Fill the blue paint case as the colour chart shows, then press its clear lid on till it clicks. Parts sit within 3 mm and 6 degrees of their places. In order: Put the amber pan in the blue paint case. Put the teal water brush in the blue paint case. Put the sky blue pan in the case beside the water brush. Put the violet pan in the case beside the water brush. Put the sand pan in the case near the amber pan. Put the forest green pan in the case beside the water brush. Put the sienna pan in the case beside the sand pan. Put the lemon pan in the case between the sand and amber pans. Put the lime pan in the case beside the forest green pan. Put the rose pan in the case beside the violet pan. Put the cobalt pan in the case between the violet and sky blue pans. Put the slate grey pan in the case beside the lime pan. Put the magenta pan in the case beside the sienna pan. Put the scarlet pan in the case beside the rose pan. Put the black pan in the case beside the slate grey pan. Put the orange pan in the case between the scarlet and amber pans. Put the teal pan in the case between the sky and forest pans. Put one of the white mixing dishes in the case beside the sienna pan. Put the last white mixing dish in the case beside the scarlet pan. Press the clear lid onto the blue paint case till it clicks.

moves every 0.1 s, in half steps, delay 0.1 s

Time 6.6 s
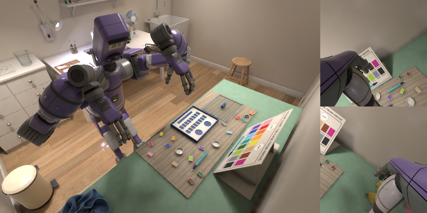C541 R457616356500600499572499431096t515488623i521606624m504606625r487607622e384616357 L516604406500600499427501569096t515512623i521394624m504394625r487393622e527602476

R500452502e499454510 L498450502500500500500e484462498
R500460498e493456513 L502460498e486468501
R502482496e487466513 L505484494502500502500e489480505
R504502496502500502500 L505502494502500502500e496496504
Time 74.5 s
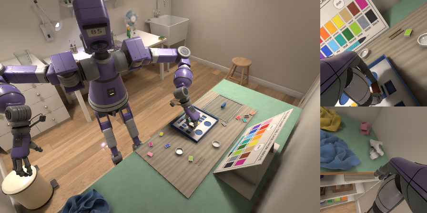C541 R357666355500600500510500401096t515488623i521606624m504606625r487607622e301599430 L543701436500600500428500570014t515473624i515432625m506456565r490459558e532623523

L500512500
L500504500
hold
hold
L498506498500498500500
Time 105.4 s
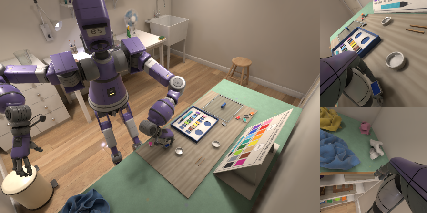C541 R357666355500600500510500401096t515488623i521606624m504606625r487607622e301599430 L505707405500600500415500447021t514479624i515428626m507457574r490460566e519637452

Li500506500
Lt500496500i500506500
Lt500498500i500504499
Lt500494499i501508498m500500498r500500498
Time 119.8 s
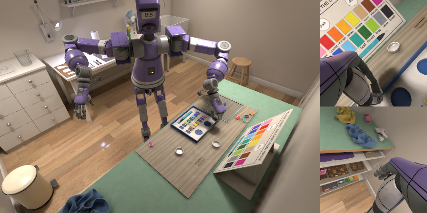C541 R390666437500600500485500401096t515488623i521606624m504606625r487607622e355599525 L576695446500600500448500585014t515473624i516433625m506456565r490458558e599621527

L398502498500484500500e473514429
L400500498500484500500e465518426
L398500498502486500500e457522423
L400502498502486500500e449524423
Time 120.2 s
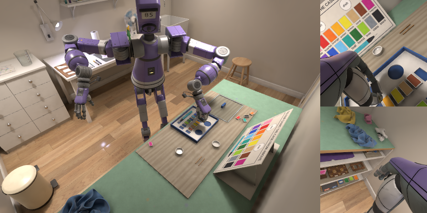C541 R390666437500600500485500401096t515488623i521606624m504606625r487607622e355599525 L557695445500600499439501579015t515473624i516432625m506455565r490458557e594623516

L412508497500486500500e449526431
L426512499500486500500e450526441
L448522501502488500500
L466528499500492500500
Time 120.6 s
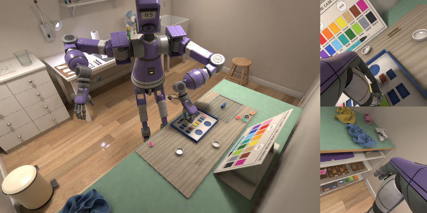C541 R390666437500600500485500401096t515488623i521606624m504606625r487607622e355599525 L538697445500600500431500572014t515473624i516432625m506455565r490458557e583629500

L484530498500496500500
L496524500
hold
L500504500
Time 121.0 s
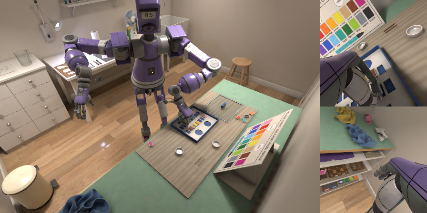C541 R390666437500600500485500401096t515488623i521606624m504606625r487607622e355599525 L533702445500600500428500569014t515473624i516432625m506455565r490458557e579634497

hold
hold
L502504500500498500500
L502510500500496500500
L500510500
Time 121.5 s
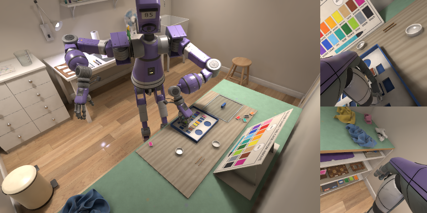C541 R390666437500600500485500401096t515488623i521606624m504606625r487607622e355599525 L533703445500600500428500569014t515473624i516432625m506455565r490458557e579634497

L500508500500498500500
hold
hold
hold
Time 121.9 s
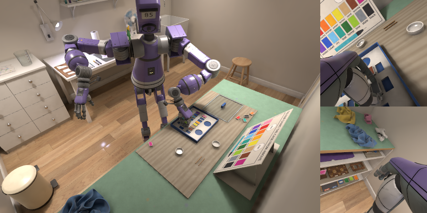C541 R390666437500600500485500401096t515488623i521606624m504606625r487607622e355599525 L533705445500600500427500568015t515474624i515432625m506455565r490458557e578635497

Lt500497499i500503499
Lt500501500i500501500
Li500499500
Lt500501500i500498500
Lt500502500i500497500
Lt500503500i500497500
hold
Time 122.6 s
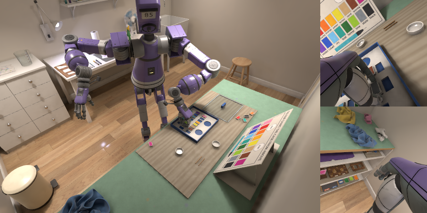C541 R390666437500600500485500401096t515488623i521606624m504606625r487607622e355599525 L533705445500600500427500568018t515476624i515430625m506455565r490458557e578635497

hold
L500496500
L500486500
L494476497500502500500m500501503r500501503
L485468490500508500500m500501506r500501505e497480490
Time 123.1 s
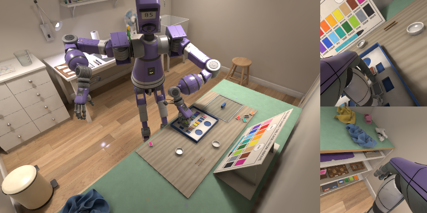C541 R390666437500600500485500401096t515488623i521606624m504606625r487607622e355599525 L533704445500600500427500568021t515478624i515429625m506455565r490458557e578635497

L470468479500512500500m500501507r500501506e488478481
L453476469500516500500m500500506r500501505e473486471
L438486460500520500500r500501504e460494462
L426494451500520500500m500500502e448500457
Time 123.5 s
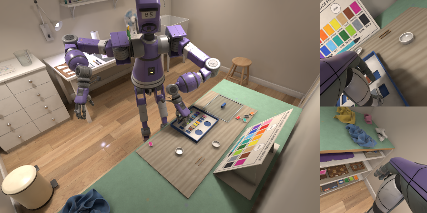C541 R390666438500600500485500401096t515488623i521606624m504606625r487607622e355599525 L527698441500600500432500574020t515478624i516428625m506457572r490459564e575631493

L419500446500520500500r500500501e438502456
L417500444500520500500m500500501e434500457
L419498444498520500500e433500461
L417498444498520502500e429502465
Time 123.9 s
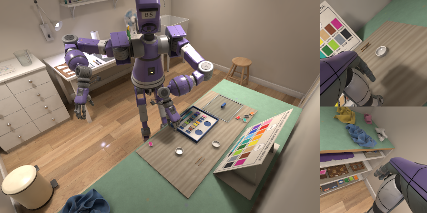C541 R390666437500600500485500401096t515488623i521606624m504606625r487607622e355599525 L511697429500600501444500583020t515478624i516428625m506457574r490460566e562631483

L419500446500520502500e429500471
L419500446500520500500e426500475
L425500450498520500500e430502481
L430504455498520502500e437506488
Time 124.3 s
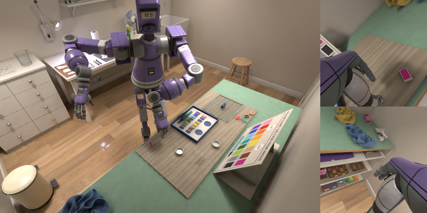C541 R390666437500600500485500401096t515488623i521606624m504606625r487607622e355599525 L493697417500600501457499590021t515478624i516428625m506457574r490460566e546631476

L447508465498518502500e450520495
L464512474498514500500e468530503
L481514486498510500500e481530506
L492512495e493524507
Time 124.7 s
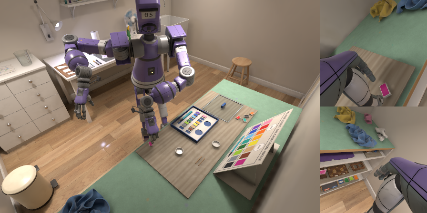C541 R390666437500600500485500401096t515488623i521606624m504606625r487607622e355599525 L480699408500600500470500596021t515478624i516428625m506457574r490460566e534636475

L500508500e499516506
hold
hold
hold
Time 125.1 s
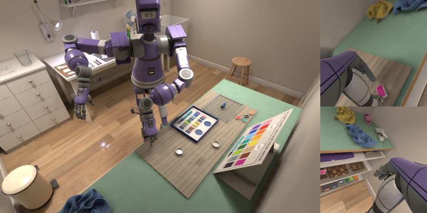C541 R390666437500600500485500401096t515488623i521606624m504606625r487607622e355599525 L480700408500600500472500596021t515478624i516428625m506457574r490460566e534638476

L500518500
L500532498502500500500
L500534498e491530511
L500524498e495528512
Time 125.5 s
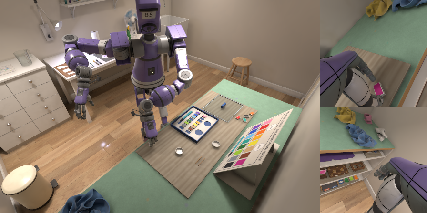C541 R390666437500600500485500401096t515488623i521606624m504606625r487607622e355599525 L480704408500600501472499596021t515478624i516428625m506457574r490460566e533640476

hold
L500504500
hold
hold
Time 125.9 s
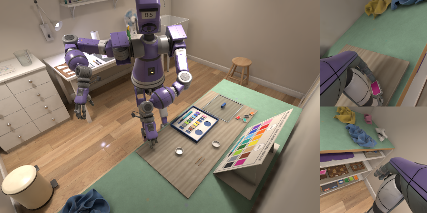C541 R390666437500600500485500401096t515488623i521606624m504606625r487607622e355599525 L480707408500600501472499596021t515478624i516428625m506457574r490460566e532644478

Lt500497500i500502500
Lt500495500i500508500
Li500504500
Lt500496500i500505500
Li500502499
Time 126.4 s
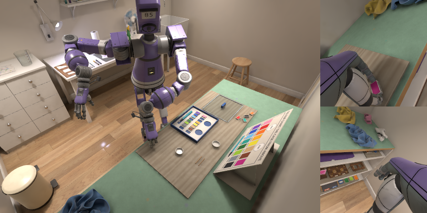C541 R390666437500600500485500401096t515488623i521606624m504606625r487607622e355599525 L480707408500600501472499596016t515475625i515432626m506457574r490460566e532644478

Lt500493498i500507498m500500497r500499498
L500498500r500500497
L500486500t501492498i501508498m500500497
L502472500m500500497r500500497
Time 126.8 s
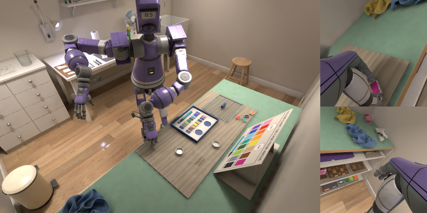C541 R390666437500600500485500401096t515488623i521606624m504606625r487607622e355599525 L480707408500600501472499596014t515474624i515433625m506457572r490459564e532644478

L512460505500496500500m500500497r500500497
L523456510500490500500t500493499i501507499m500500497
L541460514500484500500m500500497r500500497
L558472522500482500500
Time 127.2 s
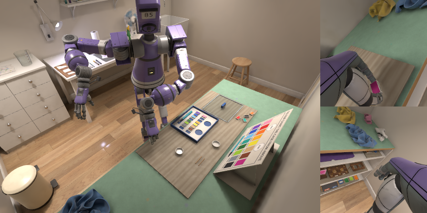C541 R390666437500600500485500401096t515488623i521606624m504606625r487607622e355599525 L483699409500600500468500595014t515474624i515433625m507456569r490460561e536641477

L574486527500482500500m500500497r500499498e565496514
L585496533502482500500e570498521
L589500535502480500500e572500527
L589502535502480500500m500499499r500499499e569502531
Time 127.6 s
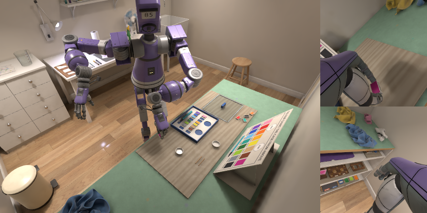C541 R390666437500600500485500401096t515488623i521606624m504606625r487607622e355599525 L498695415500600500456500590014t515474624i515433625m507456565r490459558e549640480

L589502535502480500500e567502533
L589500533500480500500e563500536
L591500533500480498500e562498540
L589502533502482498500e558496540
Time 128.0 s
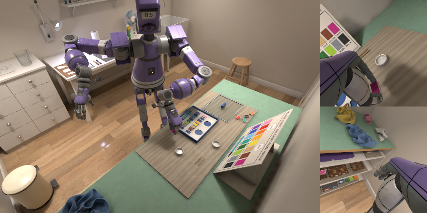C541 R390666437500600500485500401096t515488623i521606624m504606625r487607622e355599525 L517695423499600500443500582015t515474624i515433625m507456564r490458557e564640488

L577508530502482500500e547498537
L564512524500482500500
L546522519500484500500
L529532513502488500500
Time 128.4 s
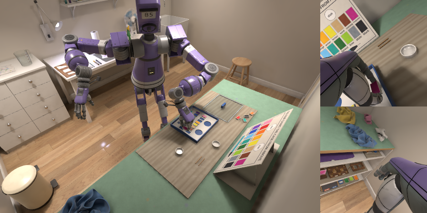C541 R390666437500600500485500401096t515488623i521606624m504606625r487607622e355599525 L534696429499600500432500573015t515474624i515433625m507456564r490458557e575640496

L516530506
L506524503500498498500
L500514500
hold
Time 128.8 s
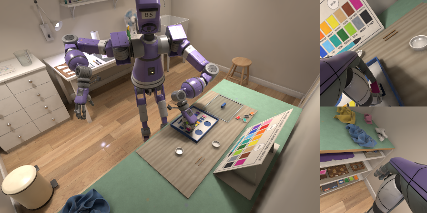C541 R390666437500600500485500401096t515488623i521606624m504606625r487607622e355599525 L538703431500600501428499569015t515474624i515433625m507456564r490458557e576643499

hold
hold
L500504500500498500500
L500508498500496500500
L500508498
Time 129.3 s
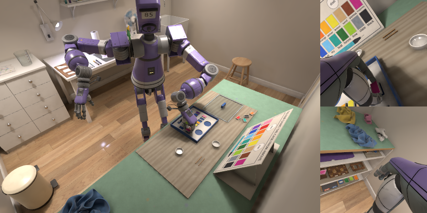C541 R390666437500600500485500401096t515488623i521606624m504606625r487607622e355599525 L538704431500600501427500569015t515474624i515433625m507456564r490458557e575644499

L500506498
hold
hold
Lt501494499i500505499
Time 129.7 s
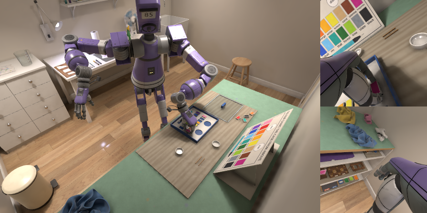C541 R390666438500600500485500401096t515488623i521606624m504606625r487607622e355599525 L538705431500600501426500568015t515474624i515433625m507456564r490458557e575644499

Lt500498500i500502500
Lt500501500i500499500
Lt500501500
Lt500502500i500498500
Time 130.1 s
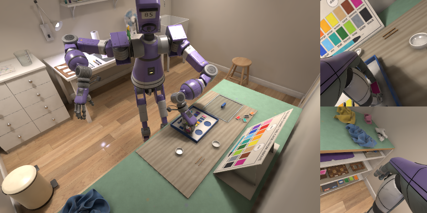C541 R390666438500600500485500401096t515488623i521606624m504606625r487607622e355599525 L538705431500600500427500568016t515475625i515433626m507456564r490458557e575644499

Lt500502500i500497500
Lt500503500i500495500
hold
Li500496500
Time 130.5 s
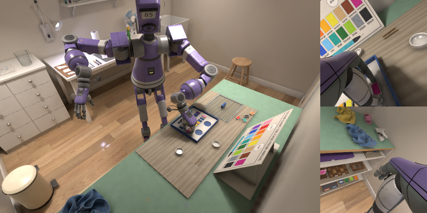C541 R390666437500600500485500401096t515488623i521606624m504606625r487607622e355599525 L538705431500600501427500568021t515478625i515429625m507456564r490458557e575644499

Li500497500
L500498500
L500490500
L502482502i500501500m500500502r500501502
L512472505500492500500i500502500m500501505r500501505
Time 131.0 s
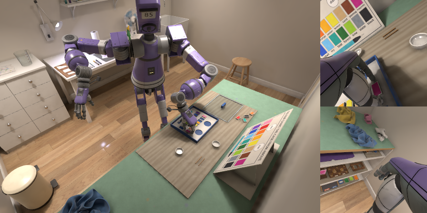C541 R390666437500600500485500401096t515488623i521606624m504606625r487607622e355599525 L538704431500600501427500568023t515479625i515426625m507456564r490458557e575644499

L523468508500482500500m500501507r500501505e512482501
L541474512500474500500m500501507r500501506
L559482518500468500500t501499500
L576490526500464500500m500500503
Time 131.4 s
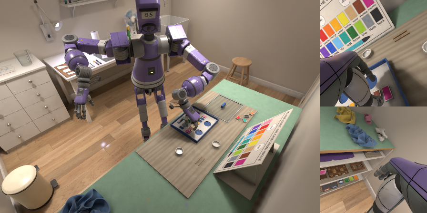C541 R390666437500600500485500401096t515488623i521606624m504606625r487607622e355599525 L543698432500600500419500559022t515479625i515428625m507457571r490459563e577641499

L586496529500462500500t500499500r500500501
L590500529502464500500r500500501e531490533
L590502529502464500500e531486533
L590500529500464500500e529490533
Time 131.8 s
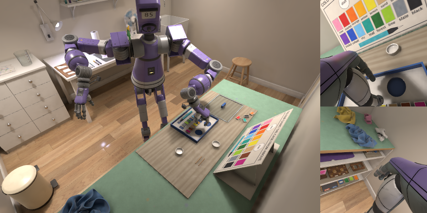C541 R390666438500600500485500401096t515488623i521606624m504606625r487607622e355599525 L561697439499600500406499535021t515478625i515428625m507457574r490460565e584640506

L590500529500464500500e525492535
L590500529500464498500e521492532
L592500529500464498500e519490530
L591502531500464500500e519490528
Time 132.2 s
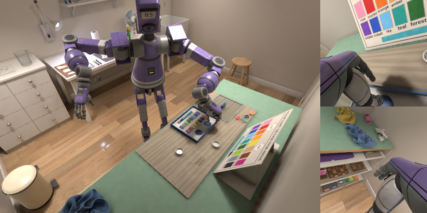C541 R390666437500600500485500401096t515488623i521606624m504606625r487607622e355599525 L580697445499600500400499508021t515478625i515428625m507457574r490460566e589638514

L590498529500464500500
L588498529500466498500
L588500529500466498500
L591500531500464500500
